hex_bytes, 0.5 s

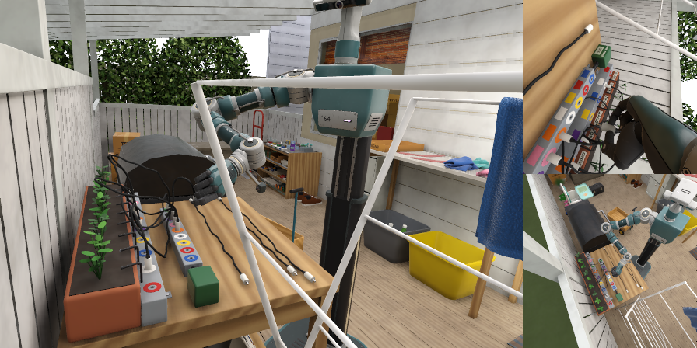R -166 287 804, -85 52 -4, 7 3 -100, 2, tips 17 35 106, 19 58 107, 7 45 63, -10 43 56, -22 42 51. Base. Camera 421, 2 25 97, 100 -6 0

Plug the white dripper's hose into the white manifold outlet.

8BE84D90981A7B985CFFF7FE7D28157F4827816800800800800800800800800800800800800
